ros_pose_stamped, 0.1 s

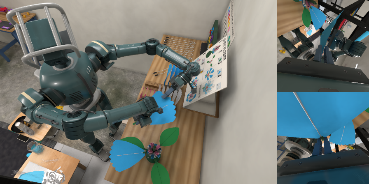R 432 39 1104, -30 -10 -95, 83 -52 -20, 9. L 499 201 1198, -33 -82 -48, 10 -53 84, 10. Base. Camera 665 -245 1877, -35 47 -81, 83 56 -3
right_pose: {position: {x: 0.4322, y: 0.0392, z: 1.1044}, orientation: {x: -0.858, y: -0.488, z: 0.155, w: 0.030}}
right_gripper: {position: 0.0090}
left_pose: {position: {x: 0.4994, y: 0.2010, z: 1.1981}, orientation: {x: 0.858, y: -0.036, z: -0.169, w: 0.483}}
left_gripper: {position: 0.0099}
base: {forward: 0.0000, left: 0.0000, turn_left: 0.000}

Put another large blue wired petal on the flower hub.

right_pose: {position: {x: 0.4322, y: 0.0392, z: 1.1045}, orientation: {x: -0.858, y: -0.489, z: 0.155, w: 0.030}}
right_gripper: {position: 0.0000}
left_pose: {position: {x: 0.4992, y: 0.2012, z: 1.1981}, orientation: {x: 0.858, y: -0.036, z: -0.169, w: 0.483}}
left_gripper: {position: 0.0174}
